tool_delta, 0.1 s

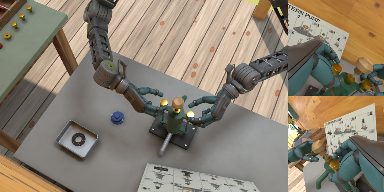R 39 943 442, 88 46 14, 16 0 -99, 38, tips 15 21 124, 24 74 125, 6 74 125, -10 41 66. L 146 942 395, -89 46 1, 3 2 100, 38, tips 15 -21 124, 24 -73 125, 6 -75 126, -10 -41 66. Base. Camera 1174, -2 90 44, 100 3 0

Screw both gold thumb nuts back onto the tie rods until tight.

R500499499500500500497t500505500i500501500m500499500r500500500 L499501500500500500496t500495500i500501500m500502499r500500500 B500500500
